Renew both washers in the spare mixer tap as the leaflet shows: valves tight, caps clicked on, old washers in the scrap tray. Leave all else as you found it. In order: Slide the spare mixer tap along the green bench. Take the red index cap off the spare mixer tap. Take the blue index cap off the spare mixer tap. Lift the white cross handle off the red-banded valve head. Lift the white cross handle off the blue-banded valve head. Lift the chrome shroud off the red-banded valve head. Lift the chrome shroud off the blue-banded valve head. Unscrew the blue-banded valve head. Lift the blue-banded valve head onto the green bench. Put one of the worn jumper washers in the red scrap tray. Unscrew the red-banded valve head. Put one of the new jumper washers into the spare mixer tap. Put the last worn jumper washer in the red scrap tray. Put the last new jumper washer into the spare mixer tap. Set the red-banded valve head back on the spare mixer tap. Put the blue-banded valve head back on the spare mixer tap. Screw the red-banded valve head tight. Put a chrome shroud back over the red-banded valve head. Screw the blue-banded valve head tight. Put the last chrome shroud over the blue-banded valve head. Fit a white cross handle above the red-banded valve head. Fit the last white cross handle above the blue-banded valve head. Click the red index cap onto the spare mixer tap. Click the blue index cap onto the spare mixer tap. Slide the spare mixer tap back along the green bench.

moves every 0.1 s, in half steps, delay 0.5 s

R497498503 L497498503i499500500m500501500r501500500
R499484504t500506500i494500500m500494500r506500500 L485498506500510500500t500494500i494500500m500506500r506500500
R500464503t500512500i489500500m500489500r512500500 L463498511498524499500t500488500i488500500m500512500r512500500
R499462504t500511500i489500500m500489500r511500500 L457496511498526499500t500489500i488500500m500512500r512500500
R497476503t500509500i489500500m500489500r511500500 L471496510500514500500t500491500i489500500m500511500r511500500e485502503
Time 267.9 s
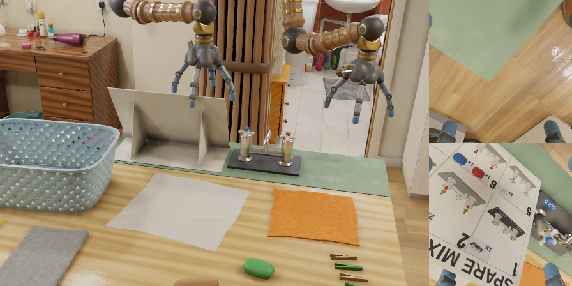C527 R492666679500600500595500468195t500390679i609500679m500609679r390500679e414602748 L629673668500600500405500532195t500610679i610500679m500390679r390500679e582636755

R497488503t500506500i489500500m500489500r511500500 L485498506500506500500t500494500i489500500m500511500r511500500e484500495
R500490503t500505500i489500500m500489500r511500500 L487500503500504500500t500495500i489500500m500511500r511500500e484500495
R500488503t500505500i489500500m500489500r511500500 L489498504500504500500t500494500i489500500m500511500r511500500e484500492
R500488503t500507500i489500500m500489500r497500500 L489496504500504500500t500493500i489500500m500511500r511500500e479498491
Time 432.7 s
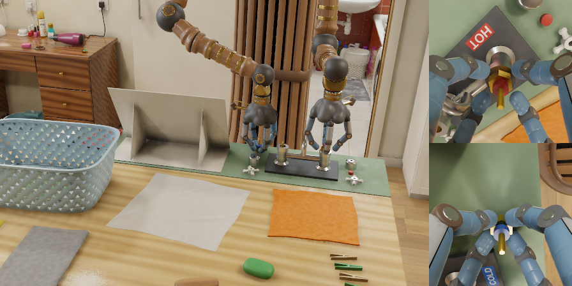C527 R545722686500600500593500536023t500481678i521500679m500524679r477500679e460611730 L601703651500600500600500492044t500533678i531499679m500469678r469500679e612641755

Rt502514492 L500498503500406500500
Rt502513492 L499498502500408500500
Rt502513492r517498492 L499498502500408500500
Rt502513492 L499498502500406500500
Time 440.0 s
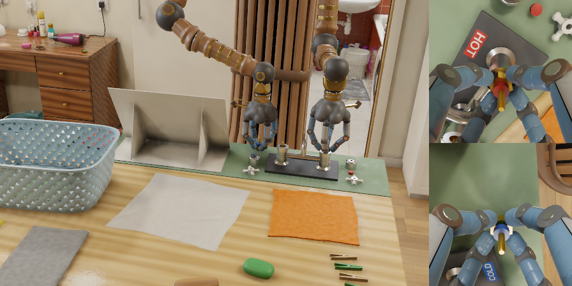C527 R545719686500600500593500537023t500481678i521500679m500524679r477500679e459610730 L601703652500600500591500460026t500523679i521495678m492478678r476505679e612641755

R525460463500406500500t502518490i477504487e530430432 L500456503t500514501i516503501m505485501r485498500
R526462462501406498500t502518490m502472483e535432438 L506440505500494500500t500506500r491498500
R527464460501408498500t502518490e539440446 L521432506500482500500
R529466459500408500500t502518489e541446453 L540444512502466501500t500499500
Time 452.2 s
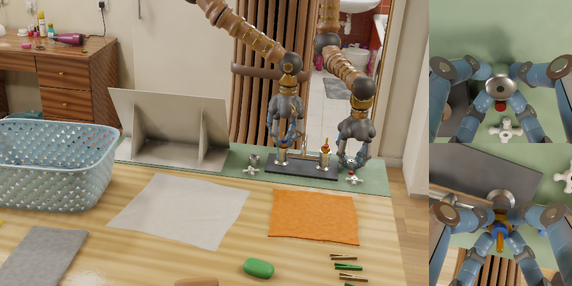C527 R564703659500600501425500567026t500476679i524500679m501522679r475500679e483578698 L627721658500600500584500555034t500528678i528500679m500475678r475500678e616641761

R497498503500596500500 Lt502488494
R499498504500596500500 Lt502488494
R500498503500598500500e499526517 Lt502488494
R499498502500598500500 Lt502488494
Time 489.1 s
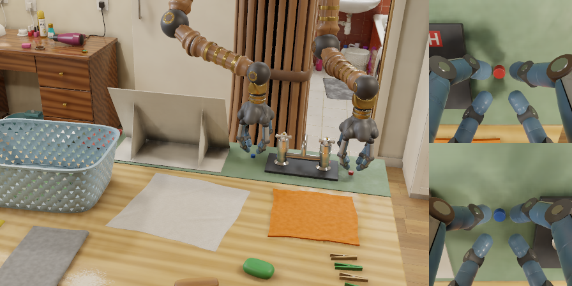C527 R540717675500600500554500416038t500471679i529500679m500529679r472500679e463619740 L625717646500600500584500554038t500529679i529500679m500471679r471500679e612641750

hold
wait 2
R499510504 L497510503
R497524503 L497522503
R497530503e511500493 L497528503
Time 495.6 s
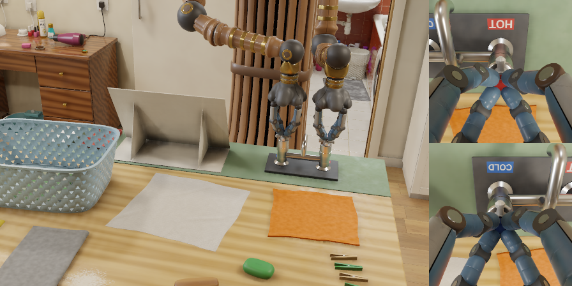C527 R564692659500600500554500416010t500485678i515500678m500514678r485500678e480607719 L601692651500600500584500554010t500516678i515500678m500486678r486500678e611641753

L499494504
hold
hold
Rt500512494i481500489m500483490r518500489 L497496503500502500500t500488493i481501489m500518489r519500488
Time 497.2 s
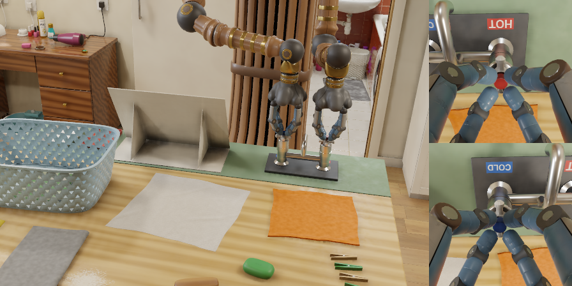C527 R564692659500600500553500415021t500478678i520500678m500520677r480500678e480608720 L601692651500600500585500553022t500522678i521500678m500480678r480500678e611641753

R499500504 L499500502
R499508504500498500500 L497508503500500500500
R499520502500494500500 L499520504500498500500
R499536502500488500500e511496496 L500536503500496500500
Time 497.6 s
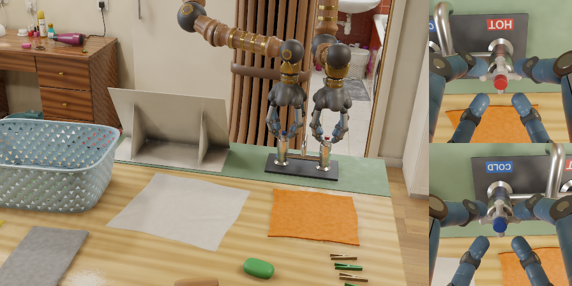C527 R564692659500600500552500414051t500464679i535500679m500535679r465500679e480608720 L601692651500600500585500552051t500536679i535500679m500465679r465500679e611641753

R499550504500484500500e513498497 L500550503500494500500
R499556504 L500556503
R497556503 L499556504
R499540502 L497540503
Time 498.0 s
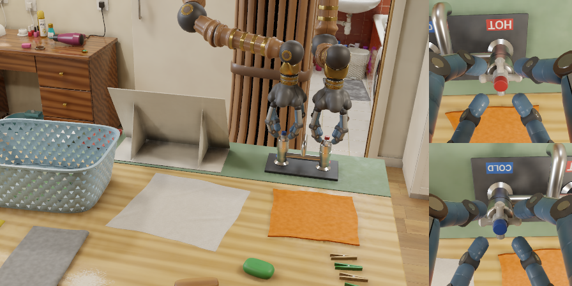C527 R564694659500600500553500415052t500464679i536500679m500536679r464500679e480608720 L601693651500600500586500552052t500536679i536500679m500464679r464500679e611641753

R500524503 L497524503
R497512503 L497510503
hold
L500498503
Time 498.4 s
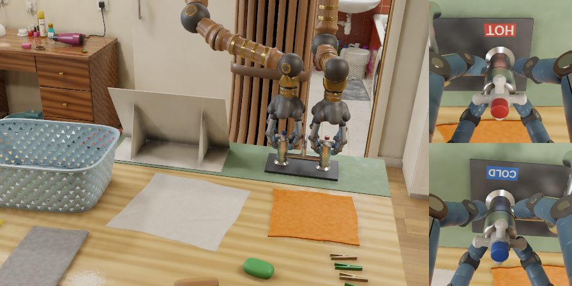C527 R564705659500600501560501420052t500464679i536500679m500536679r464500679e483609720 L601705651500600501584499554052t500536679i536500679m500464679r464500679e612641755

hold
hold
hold
R500498503500498500500t500505500i495500500m500495500r504500500 Lt500495500i494500499m500506499r506500499
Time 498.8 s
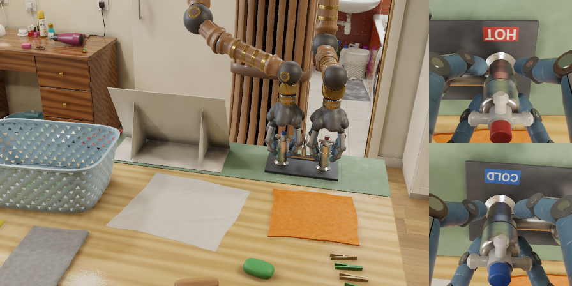C527 R564710659500600501559500420052t500464679i536500679m500536679r464500679e486610721 L601710651500600500584500554052t500536679i536500679m500464679r464500679e612641755

hold
Rt500505500i495500500m500495500r504500500 L499498502500498500500t500495500i495500500m500506500r506500500
Rt500505500i495500500m500495500r505500500 Lt500495500i496500500m500504500r505500500
R497498503500498500500t500505500i495500500m500495500 Lt500495500i496500500m500504500r505500500
Rt500500499i495500500m500495500r505500500 Lt500495500i495500500m500501500r506500500
R499498502t500499500i499500500m500499500r505500500 L497498503500498500500t500494497i492500496m500509496r509500496
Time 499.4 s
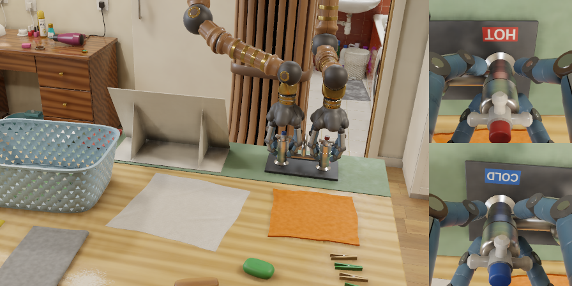C527 R564710659500600500560500420051t500465679i535500679m500535679r464500679e486610721 L601710651500600500584500554051t500535679i535500679m500465679r465500679e612641755

R499498502497498500500t500507497i491500496m500491496r508500497 Lt500482490i474500485m500527485r527500484
Rt500521490i473501485m500474485r524500486 Lt500472481i460500472m500542471r541500470
R499498502500498500500t500531482i458501471m500459472r539500473 Lt500469480i457500469m500545468r545500467
R499496502t500533479i455501466m500456467r543500468 L499494502497498500500r543499468
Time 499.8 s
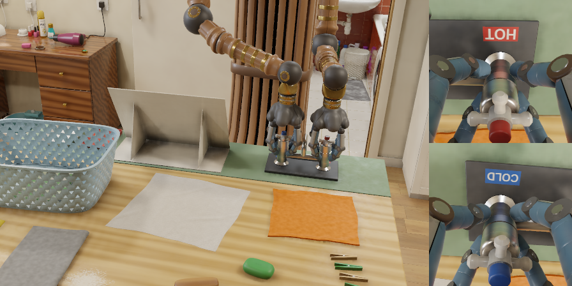C527 R564710659500600501561500420039t500471679i529500679m500529679r470500679e486610721 L601710651500600500584500555039t500529679i530500679m500470679r471500679e612641755

Ri456501468m499457469r541499470 L497488500497498500500t500472482m502542470
R497488503r539500472 L495484503i461498472r539498472
R493486505t500530481i458501469r539499472 L491482505r540499471
R484486507 L482482506
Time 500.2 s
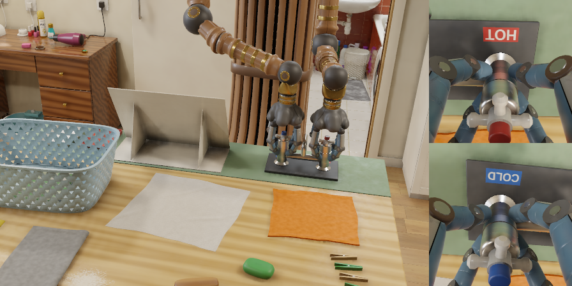C527 R564711659500600500562500421035t500472679i527499679m500527679r472500679e485610722 L601711651500600501583500556034t500526678i527500678m499472678r474501678e612641755

R472484508m500458469r540500471 L471480507
R457484511e465498505 L454480512
R443484513 L440480513
R432484517 L429482517
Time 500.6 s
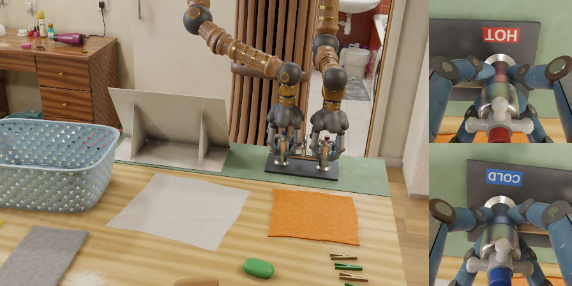C527 R564711659500600500562500422030t500475677i525499678m500525677r475500677e485611722 L601712651500600500582500557029t500524677i524502676m499476677r476502676e612641756

R428484519 L425482516
R429486520 L426482517
R436486518e451498522 L434484518
R445486517 L445486517
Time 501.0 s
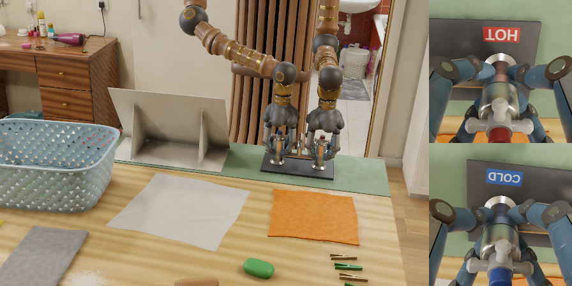C527 R559711661500600500562500422030t500475677i525499678m500525677r475501677e480612724 L596712653500600499582501557029t500524677i525502676m499476677r476502676e612642757

R454488512 L453486513
R470490509 L467486509
R481492508 L479488506
R491494505 L489492504
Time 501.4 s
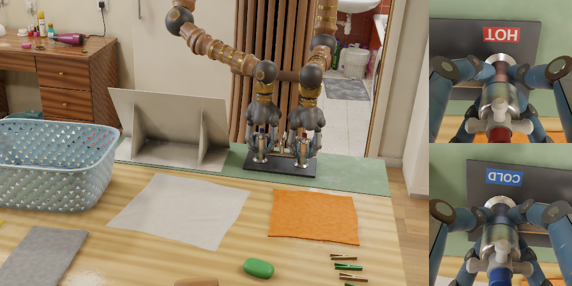C527 R543711664501600500562499422030t500475677i525499678m500525677r475501677e467615732 L580711656500600499583500556029t500524677i525503676m499476677r476502676e611642757

R495498503 L493494505
L495496503
Rt500527483i460500472m500461472r536499474
Rt500522487i467500479m500467479r530499481
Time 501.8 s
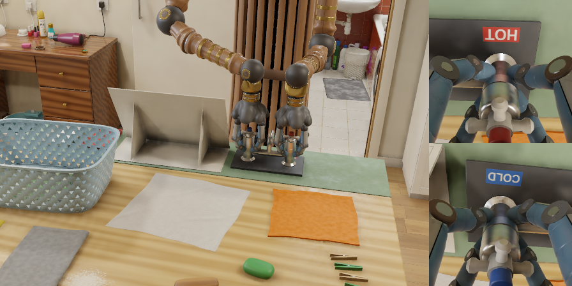C527 R533712666501600500562499422029t500475677i525499678m500524677r476501677e460615736 L570712658500600499582500557029t500524677i525503676m499476676r476502676e610641756

Rt500525485i463500475m500463475r534499477
Rt500529481i457500468m500458469r539499471
hold
hold
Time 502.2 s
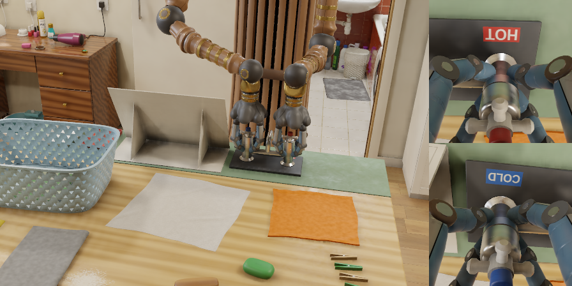C527 R533712666500600500562499422029t500476677i525500677m500525677r476501676e459615736 L570712658500600499583501556029t500525677i524503676m499476676r476503676e610641755

Ri458500469
hold
hold
Le503498487
R495498503
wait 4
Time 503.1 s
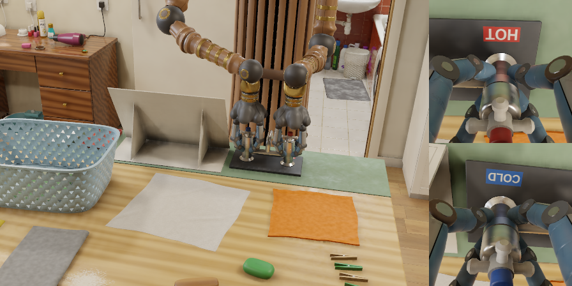C527 R533712666501600500562499422029t500476677i525500677m500525677r476501676e459615736 L569712658500600499583501556029t500525677i524503676m499477676r476503676e610641755

Le502500488
Lt500471481m501538472r540497471
hold
hold
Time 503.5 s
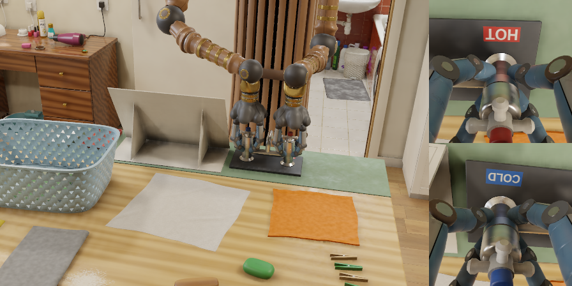C527 R533712666501600500562499422029t500476677i525500677m500525677r476501676e459615736 L569712658500600499583501556029t500525677i524503676m499477676r476503676e611641755

hold
Le500500490
hold
hold
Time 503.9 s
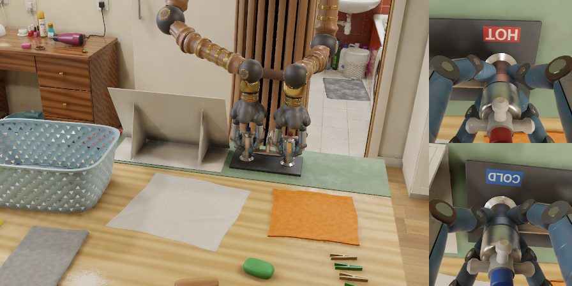C527 R533712666501600500562499422029t500476677i525500677m500525677r476501676e459615736 L569712658500600499583501556029t500525677i524503676m499477676r476503676e612641754

hold
Rm501458469r538499472 Le498498490
hold
hold
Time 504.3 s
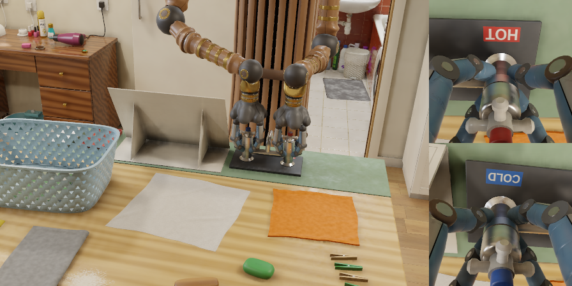C527 R533712666501600500562499422029t500476677i525500677m500525677r476501676e459615737 L569712658500600499583501557029t500525677i524503676m499477676r476503676e613641754

Le498500490
hold
Le499500492
hold
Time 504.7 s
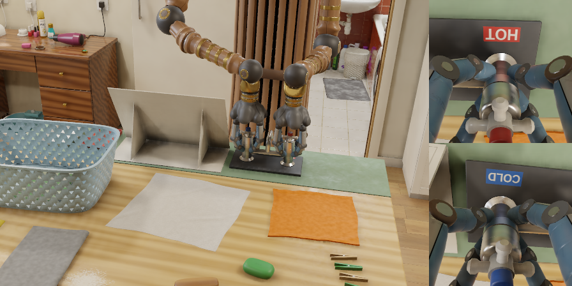C527 R533712666501600500562499422029t500476677i525500677m500525677r476501676e459615737 L569712658500600499582501557029t500525677i524503676m499477676r476503676e614641753

Le499500492
Le502498488
Le500498490
Le500500490
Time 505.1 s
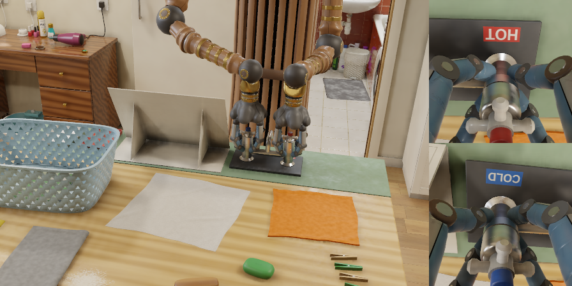C527 R533712666501600500562499422029t500476677i525500677m500525677r476501676e459615737 L569712658500600499583500556029t500525677i524503676m499477676r476503676e616641752

Le505500488
Le509498486
Le511496483
Le515496481
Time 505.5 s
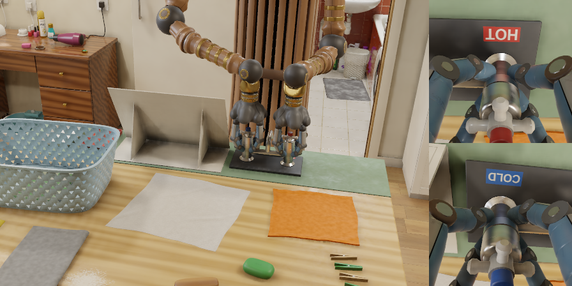C527 R533712666501600500562499422029t500476677i525500677m500525677r476501676e459615737 L569712658500600499583500556029t500525677i524503676m499477676r476503676e620641750

Le518494478
Le520492475
Le523490472
Le525490469
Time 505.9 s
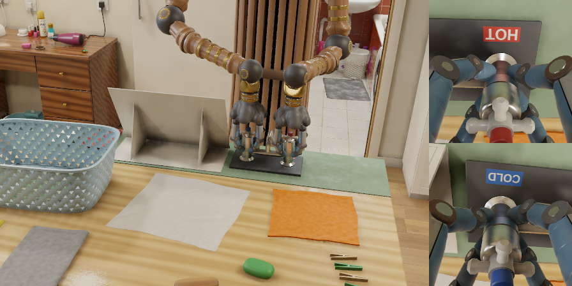C527 R533712666501600500562499422029t500476677i525500677m500525677r476501676e459615737 L569712658500600499583500556029t500525677i524503676m499477676r476503676e624640747

Le527488468
Rt500522486i466499478m502466478r530499480 Lt500477486i469497481m501530481r531497480e525488466
R497498503t500508496i487500494m501488494r511499495 Lt500492496i489499495m501511495r512499495
Rt500499500i500500501m500501500r499500500 L496496505t500501500i500500501m500499500r500500501
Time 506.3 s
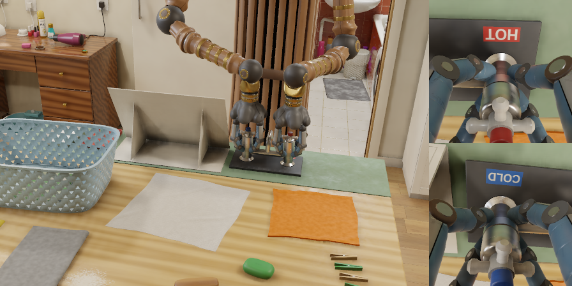C527 R533712666501600500562499422029t500476677i525500677m500525677r476501676e459615737 L569712658500600499583500556029t500525677i524503676m499477676r476503676e631638743

Rt500499500i501500500 L499496504t500501500i501500500r499500500
R499498504500502500500t500498500i501500500m499501500r499500500 L499496504503502500500t500501499i502499499m501498499r499499499
R500498503t500498500i501500499m499501500r498500500 Lt500501499i502499499m501498499r500499498
R500498503500502500500t500494500i505500499m499505499r494499500 L504498501500502500500t500504499i506499500m501494500r496498499
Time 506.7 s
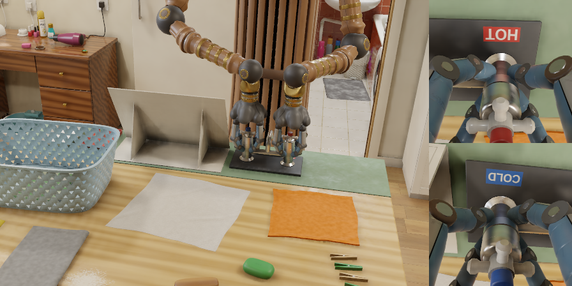C527 R533712666501600500562499422029t500476677i525500677m500525677r476501676e459615737 L569712658500600499583500556029t500525677i524503676m499477676r476503676e638636737

R500498503t500492501i509500500m499509500r491499501 Lt500506500i508498502m501491502r494496500
Ri509500500r492499501 Lt500507501i507498502m501492502r493495501
R500500503499502502500i505500501m500505501r495499501 Lt500504501i505498502r495497501
R500498503r498499501 L503496503498502499500t500501501i503498501m501497501r498499501
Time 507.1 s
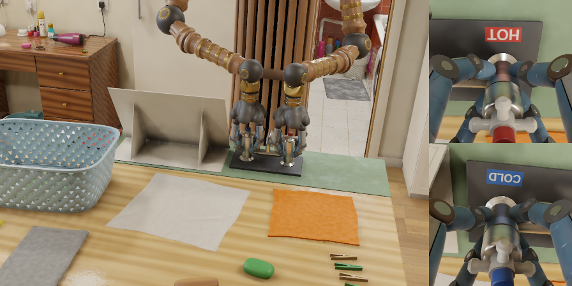C527 R533712666500600500562500421034t500473678i528500679m501527678r474502677e459615736 L569712658500600500583500556035t500529678i526504677m498474677r472504678e638635736

R500486503 L502486501
R499470502t500499500i499500500 L502470501500500500500
R497452503e485486490 L500452503e503496490
R497438503e482482488 L500438503
